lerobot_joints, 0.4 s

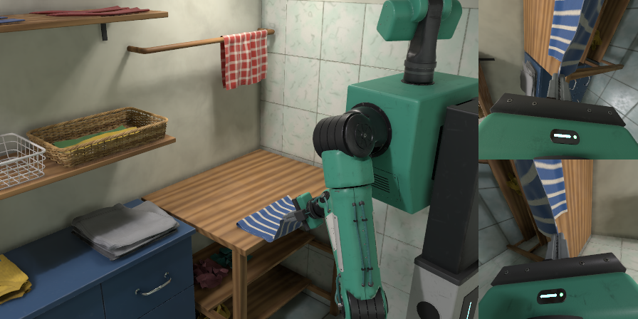R joints -23 18 -16 131 -8 -50 -69, 440 -195 119, 82 12 -56, 56 8 83, 2. L joints -21 7 -39 127 -48 -66 -41, 400 92 116, 82 12 -56, -56 -9 -83, 2. Torso joints 750. Base. Camera -576 1069 894, 73 -57 -38, -62 -78 0
{"right_j1.pos": -23.2, "right_j2.pos": 18.2, "right_j3.pos": -16.4, "right_j4.pos": 131.2, "right_j5.pos": -7.9, "right_j6.pos": -50.1, "right_j7.pos": -69.0, "right_grip.pos": 2, "left_j1.pos": -21.0, "left_j2.pos": 6.8, "left_j3.pos": -39.1, "left_j4.pos": 126.7, "left_j5.pos": -48.0, "left_j6.pos": -65.9, "left_j7.pos": -41.3, "left_grip.pos": 2, "t1.pos": 749.6, "forward.pos": 0.0, "left.pos": 0.0, "turn_left.pos": 0.0}

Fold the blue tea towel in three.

{"right_j1.pos": -10.6, "right_j2.pos": 17.7, "right_j3.pos": -18.1, "right_j4.pos": 130.3, "right_j5.pos": 0.4, "right_j6.pos": -71.2, "right_j7.pos": -71.3, "right_grip.pos": 0, "left_j1.pos": -12.9, "left_j2.pos": 2.4, "left_j3.pos": -33.9, "left_j4.pos": 128.0, "left_j5.pos": -32.6, "left_j6.pos": -79.8, "left_j7.pos": -53.7, "left_grip.pos": 0, "t1.pos": 749.5, "forward.pos": 0.0, "left.pos": 0.0, "turn_left.pos": 0.0}
